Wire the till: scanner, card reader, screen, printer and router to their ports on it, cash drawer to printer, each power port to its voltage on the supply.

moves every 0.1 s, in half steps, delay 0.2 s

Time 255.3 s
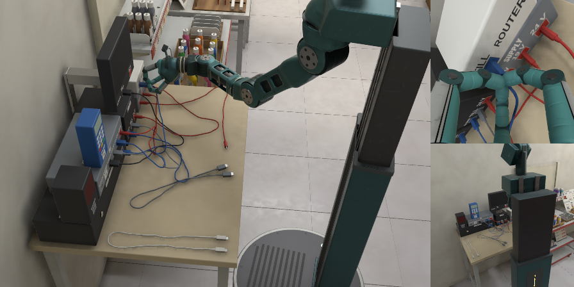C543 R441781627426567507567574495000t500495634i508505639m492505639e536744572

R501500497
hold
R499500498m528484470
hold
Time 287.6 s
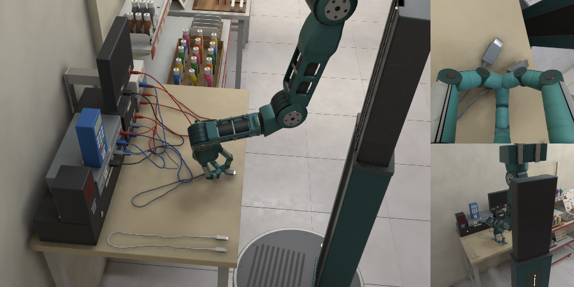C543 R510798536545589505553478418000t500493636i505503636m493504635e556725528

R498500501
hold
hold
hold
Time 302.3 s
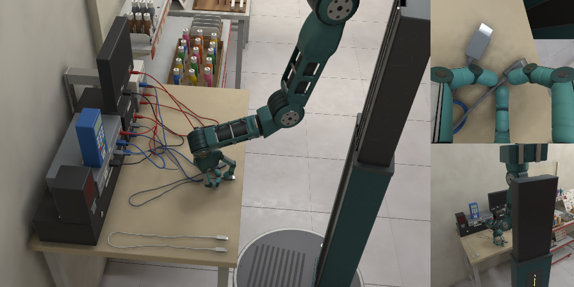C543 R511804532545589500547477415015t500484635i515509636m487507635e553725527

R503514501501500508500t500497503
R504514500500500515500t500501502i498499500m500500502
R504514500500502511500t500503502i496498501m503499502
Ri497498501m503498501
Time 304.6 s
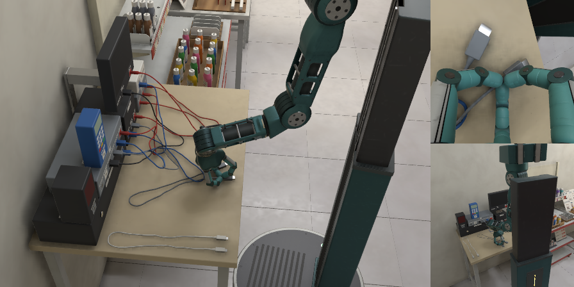C543 R511804532538593501548481414004t500491637i511506634m491505636e559726528

R500494500
hold
hold
hold
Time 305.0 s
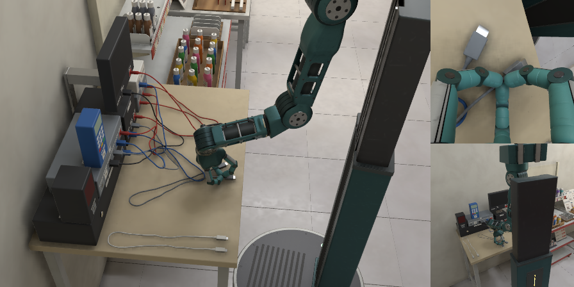C543 R511802532538593501548481414004t500491637i511506634m491505636e560726528

R500494500
R500486500
R502478499
R502476499
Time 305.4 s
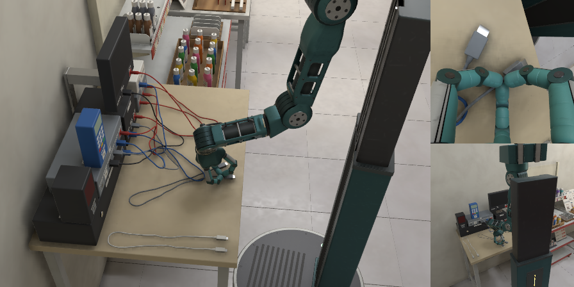C543 R511801532538593501548481414004t500491637i511506634m491505636e560726528

R502484499
hold
hold
R498500501
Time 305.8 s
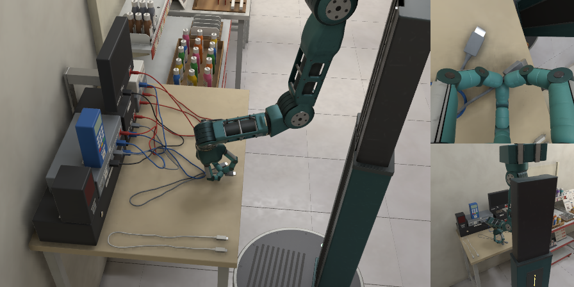C543 R511797532538593501548481414004t500491637i511506634m491505636e561726528

hold
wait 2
R498500501
hold
hold
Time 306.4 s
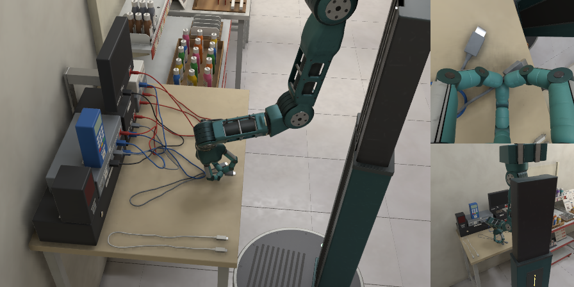C543 R511797532538593501548481414004t500491637i511506634m491505636e561726528

hold
R501500493500510500500
R500500483500524500500
R497500471500540500500
R495500461500554500500
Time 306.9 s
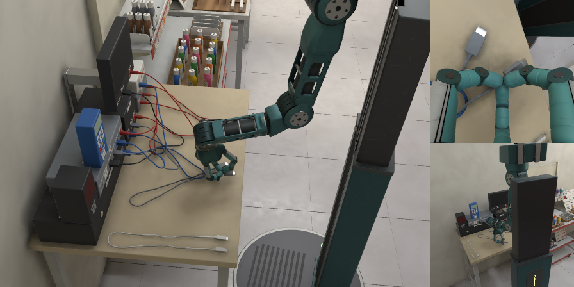C543 R511797532538593500546481413004t500491637i511506634m491505636e560726528

R490500452500568500500
R485500448500576500500
R479500448500578500500
R474496450498576501500
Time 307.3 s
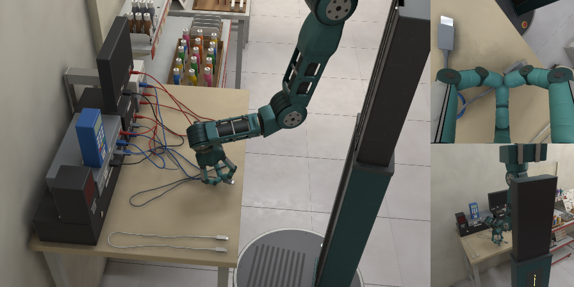C543 R510798524535593486512481402004t500491637i511506634m491505636e554725527

R453484448488568509500
R435470444482560520500
R425464446482558525500
R427464452484558524500
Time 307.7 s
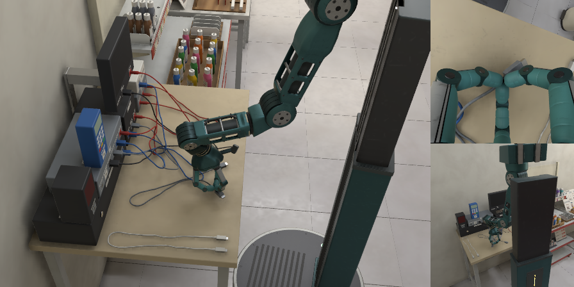C543 R503796512521593468461478410004t500491637i511506634m491505636e547723526

R431464457485562521500
R435466461486566519500
R440468468488568513500
R443470471491568510500
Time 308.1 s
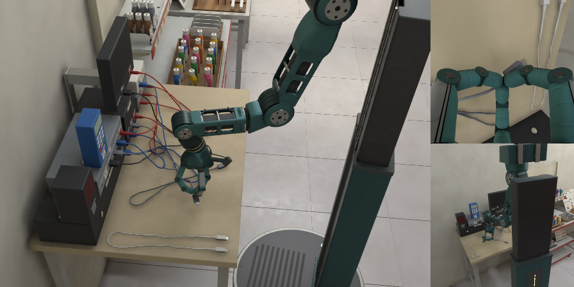C543 R487789502489589456434460436004t500491637i511506634m491505636e547723526

R445470475490570508500
R446470478489572504500
R448474484487572501500
R449474486488572498500
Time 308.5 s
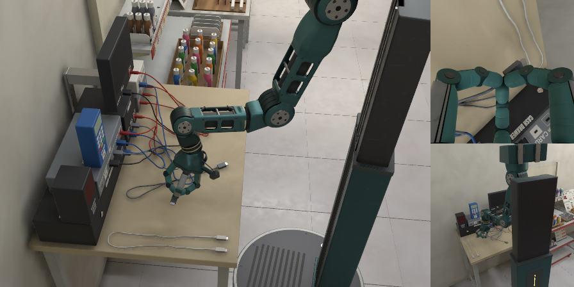C543 R474782496461584463416451477004t500491637i511506634m491505636e546723526

R451478491488572496500
R452480493485570495500
R453484495485568495500
R454488497484564493500
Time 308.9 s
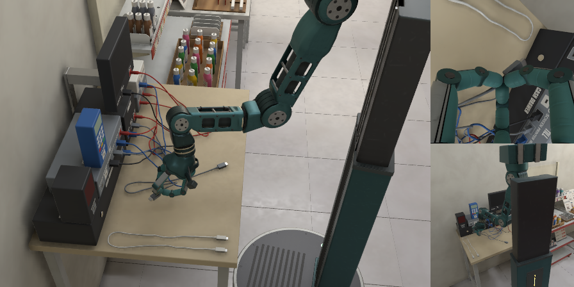C543 R463777493447582480416452525004t500491637i511506634m491505636e544722524

R452492500484560493500
R451496502484556493500
R451500502484548493500
R448504506485542495500
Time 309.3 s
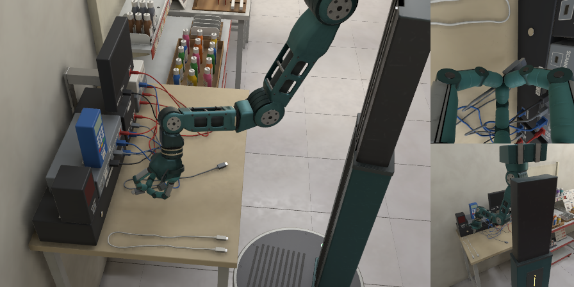C543 R453774493445583497436460565004t500491637i511506634m491505636e538719522

R451508507488534496500
R451508507491526499500
R455504505496514500500
R461502505
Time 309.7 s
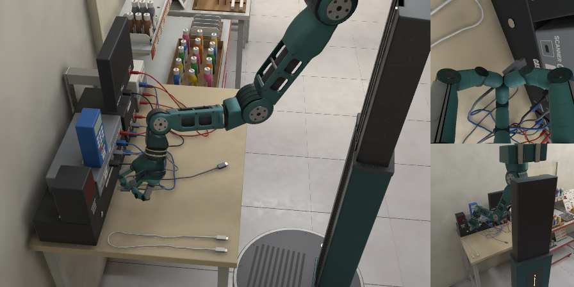C543 R443775494448585505458470585004t500491637i511506634m491505636e529715521

R477500503
R492500501
hold
hold
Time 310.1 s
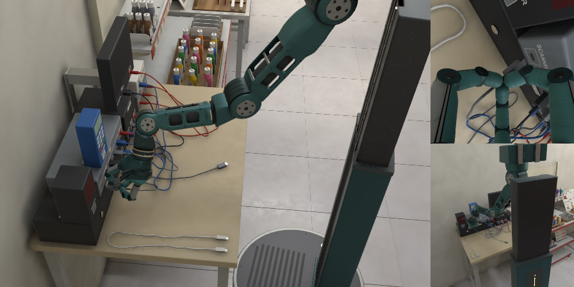C543 R435776495449586506463471589004t500491637i511506634m491505636e522710520

hold
hold
hold
R502500499
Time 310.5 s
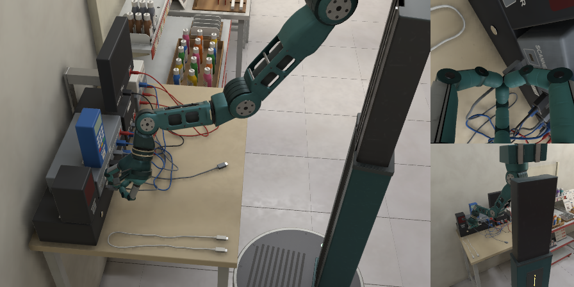C543 R435776495449586506463471588004t500491637i511506634m491505636e522710520

hold
R502500499
hold
hold
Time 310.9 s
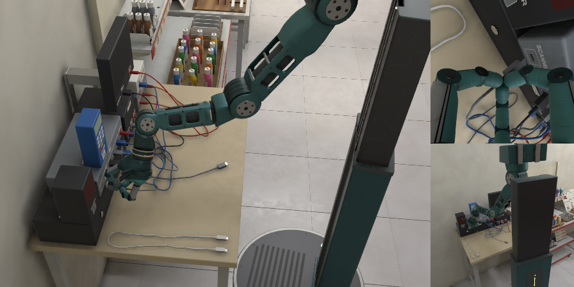C543 R435776495449586506463471588004t500491637i511506634m491505636e522710520

R496500500506502500500
R492500501512504497500
R489498500516506498500
R489496500516506498500
R491498499510504498500
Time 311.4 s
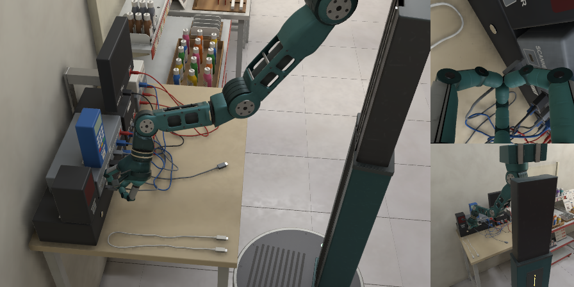C543 R435776496450586510464468588004t500491637i511506634m491505636e521709519

R494498500
R494500502
R493498503
R492498501
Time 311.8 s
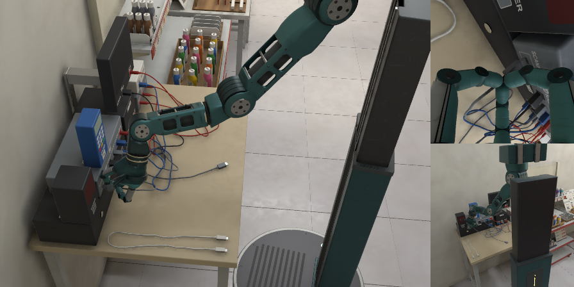C543 R433776496451585518466462586004t500491637i511506634m491505636e518706516

R491498499
hold
Rt500505497i499499499m506496496
hold
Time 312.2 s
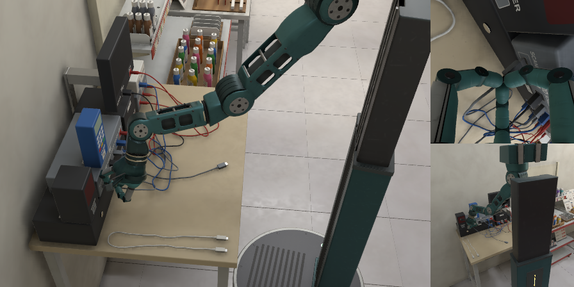C543 R432776496452586518466462586004t500491637i511506634m491505636e516705516

Rt500506496i498499498m508496495
Ri498499499
Rt500507496i498499499m509495494
R494498500t500507495i498499499
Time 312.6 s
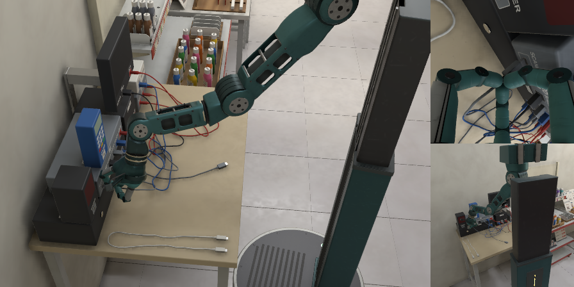C543 R432776496452586518466462586003t500491637i510506633m491505636e516705516

R500496500t500508495i497498499m510494493
R506494498t500509494i497498498m511494492
Ri496498498m512493492
R500498500
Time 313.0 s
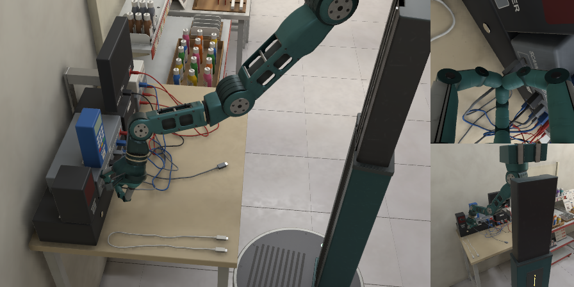C543 R433775496451585518466462586001t500492637i508504632m492505637e517706516

R496500501t500507496i499500500m509495495
R494498500t500505497i502501501m506496496
R492498501
R490498502t500506496
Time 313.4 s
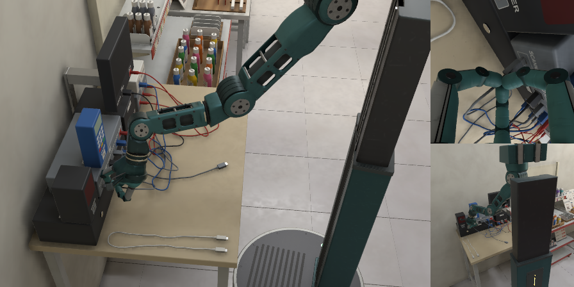C543 R433775496451585518466462586001t500492638i508504633m492505637e517706516

hold
hold
R494498500503500501500
R496498500509500501500i499499500m507496495
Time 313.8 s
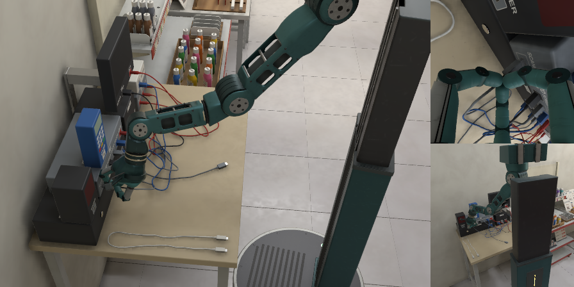C543 R432775496451586518466462586002t500492638i509505634m492505637e516705516

R495500498515500500500
R495500498519500499500
R493500499521500498500
hold
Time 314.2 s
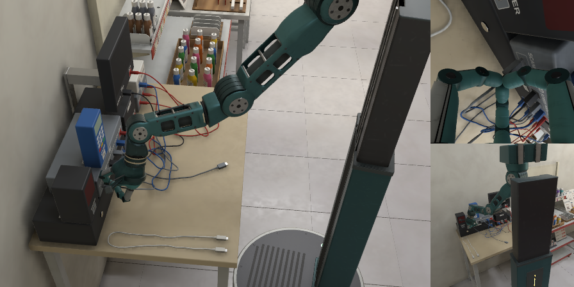C543 R432775496452584524466456583002t500492638i508505634m492505637e516704515

R491498499m508496495
Rt500507495i499499499m508495494
R492498501501500502500m509495494
Rt500508495i498499498m510494493
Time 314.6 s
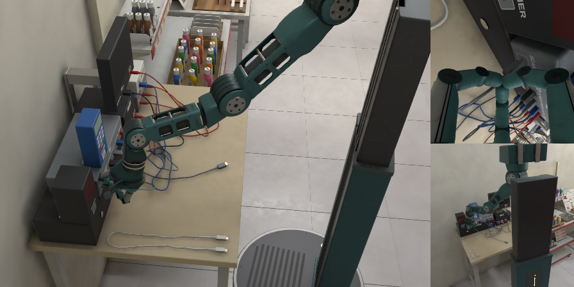C543 R432775496453583531465451580002t500492638i508505634m492505637e513701512

Rt500509494i497498497
R494498500m511494492
R494498500501496508500t500510493i496498497m512493491
R494498502502492516500
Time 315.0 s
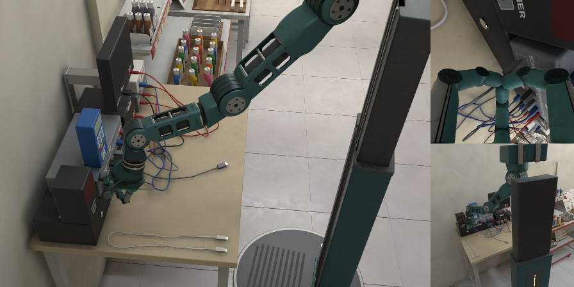C543 R432775496452582531466450580001t500492638i508504633m492505637e513701511

R496498501502492521500i495497497m513492490
R496498501503492523500t500511492i495497496m514492489
R494498500503492523500i494497495
R494500500504492522500t500512491i494496495m515491488
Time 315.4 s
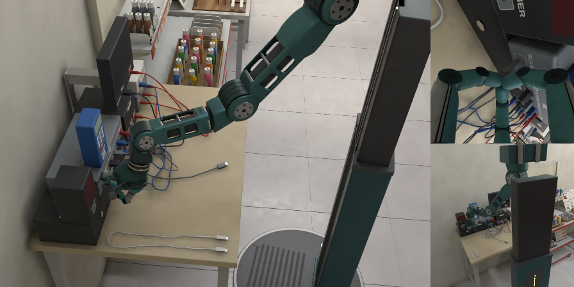C543 R432775496443577530468446577001t500492638i507504633m492505637e519706513

R494498500503490523500t500513491i493496494m516491487
R494498500502490521500t500513490
R492498501501494514500i492495493m517490486
R489500500t500514489m517490485
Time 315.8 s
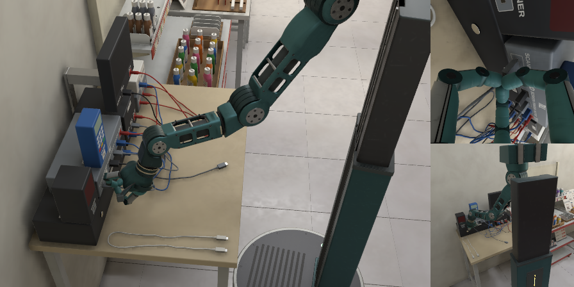C543 R431774496431567527471439574000t500492638i507504633m492505637e526712514

R486498501i491495492m518490484
R481496501
R477494501t500515488i490494491m519489483
R475494502
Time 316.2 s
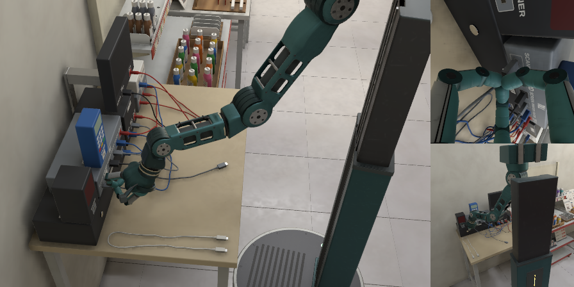C543 R431775496428564527472438573000t500492637i507504633m492505637e528713515

R475494502t500516487i489494490m520488482
R475492502
R473492502t500517487i488493489m521488481
R470492501t500518486i488493488m522487480
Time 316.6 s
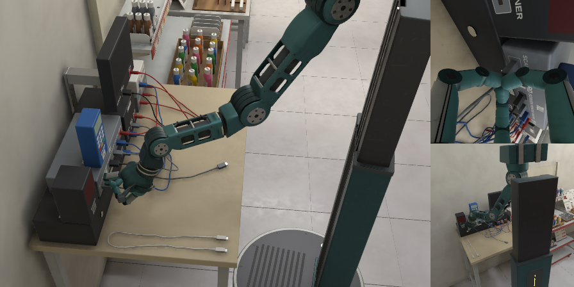C543 R430775496428564527472438573000t500492637i506504633m492505637e527712515

hold
R473494502t500518485i487492487m523487478
R481496501
R490498502t500519485i486492486m524486477
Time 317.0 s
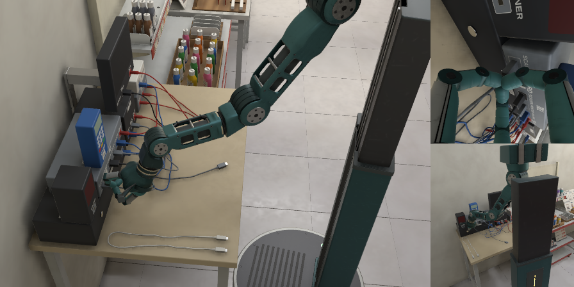C543 R430775496429565527472438573000t500492637i506504633m492505637e526712514

R496500500t500520484i485491485m524486476
R500500500t500520483m525486475
Ri484491484
R496500501t500521482i484491483m525485474
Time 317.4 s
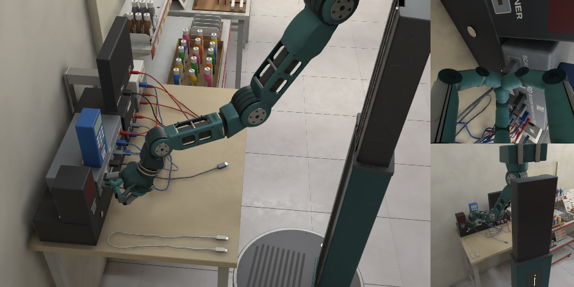C543 R430775496428564527473438573000t500492637i506504633m492505637e528713515

hold
hold
Rt500520483m525486475
Rt500514488i489494489m518489482
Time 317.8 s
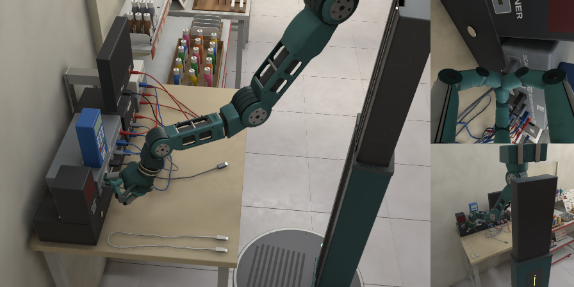C543 R430775496428563527473438573000t500492637i506504633m492505637e528713515

R498500501t500500495i500500498m504497493
Rt500491499i509505503m494504499
Rt500489500i510506504m492505500
Rt500489502i508505504m491505502
Rt500496500m495503501
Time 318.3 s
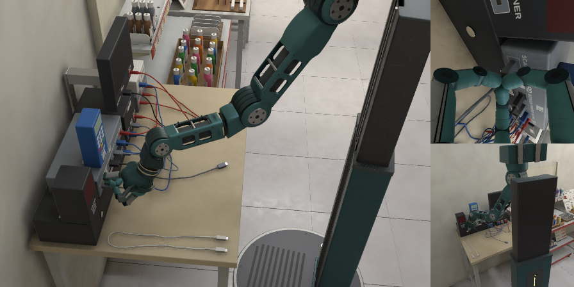C543 R430775496427563527473438573007t500487635i510506634m490506635e528713515

Rm499501500
Rt500502500
R502500499
hold
R504500500
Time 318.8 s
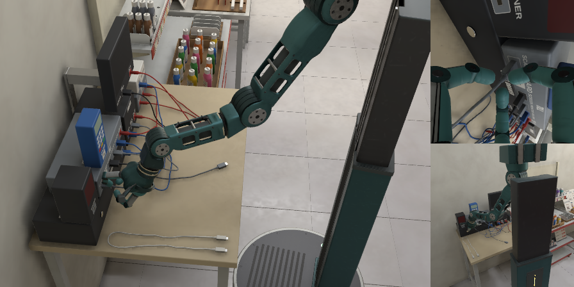C543 R430775496427563527473438573020t500481636i516509637m484509636e528713515

R504498500
R507494497
R509486494
R519478493
